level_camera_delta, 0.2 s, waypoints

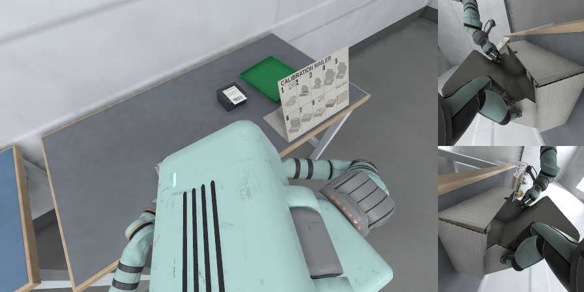R -28 723 403, -46 50 73, -88 -18 -44, 0, tips 11 26 104, 17 35 103, 4 38 104. L -232 723 296, -35 50 79, -86 16 -48, 0, tips 12 -26 104, 18 -35 103, 5 -38 104. Base. Camera 842, -4 84 54, 100 5 0

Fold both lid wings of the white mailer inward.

R502503501500500499500t500498500i501500500m500500499 L499503500500500500500t500503500i499500500m500501499
